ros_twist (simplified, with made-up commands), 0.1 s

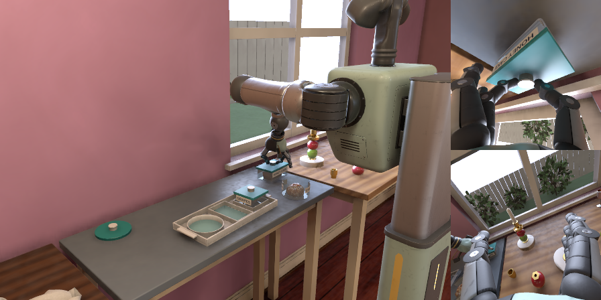R 315 -521 275, 100 -4 -7, -6 -95 -30, 126, tips 0 -75 145, 23 74 147, 0 74 147, -23 74 147. L 594 -153 78, 36 -26 -89, 63 78 3, 24, tips 0 22 145, 23 -77 145, 0 -19 145, -23 -78 145. Base. Camera -482 1011 631, 74 -61 -30, -64 -77 -1

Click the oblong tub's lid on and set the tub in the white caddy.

right_twist: {linear: {x: -0.003, y: -0.002, z: 0.000}, angular: {x: 0.00, y: 0.00, z: 0.00}}
right_gripper: {position: 0.126}
right_thumb: {thumb_x: 0.000, thumb_y: 0.000, thumb_z: 0.000}
right_index: {index_x: 0.000, index_y: 0.000, index_z: 0.000}
right_middle: {middle_x: 0.000, middle_y: 0.000, middle_z: 0.000}
right_ring: {ring_x: 0.000, ring_y: 0.000, ring_z: 0.000}
left_twist: {linear: {x: -0.004, y: -0.004, z: -0.022}, angular: {x: 0.00, y: 0.00, z: 0.00}}
left_gripper: {position: 0.008}
left_thumb: {thumb_x: 0.000, thumb_y: -0.028, thumb_z: -0.021}
left_index: {index_x: 0.000, index_y: 0.000, index_z: 0.000}
left_middle: {middle_x: 0.000, middle_y: 0.042, middle_z: -0.022}
left_ring: {ring_x: 0.000, ring_y: 0.000, ring_z: 0.000}
cmd_vel: {linear: {x: 0.000, y: 0.000}, angular: {z: 0.00}}
